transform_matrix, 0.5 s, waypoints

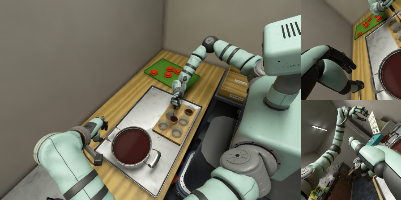R 338 30 236, -85 48 22, 50 86 5, 0, tips 54 80 67, 19 38 47, 4 38 45. L 521 358 308, 11 -15 -98, -37 91 -17, 27, tips 12 -19 105, 17 -58 105, 4 -59 105. Base. Camera 238 466 772, 36 -54 -76, -84 -54 -2
right matrix: 0.166 0.503 -0.848 0.338 -0.155 0.863 0.481 0.030 0.974 0.051 0.221 0.236; gripper: 0.000; thumb: 0.054 0.080 0.067; index: 0.019 0.038 0.047; middle: 0.004 0.038 0.045
left matrix: -0.922 -0.374 0.105 0.521 -0.386 0.911 -0.145 0.358 -0.042 -0.174 -0.984 0.308; gripper: 0.027; thumb: 0.012 -0.019 0.105; index: 0.017 -0.058 0.105; middle: 0.004 -0.059 0.105
base: 0.000 0.000 0.000

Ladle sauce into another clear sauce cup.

right matrix: 0.041 0.483 -0.875 0.299 -0.181 0.865 0.469 -0.030 0.983 0.139 0.123 0.220; index: 0.019 0.040 0.047; middle: 0.004 0.039 0.044
left matrix: -0.922 -0.374 0.105 0.521 -0.386 0.911 -0.144 0.358 -0.042 -0.173 -0.984 0.308; gripper: 0.026; thumb: 0.012 -0.020 0.105
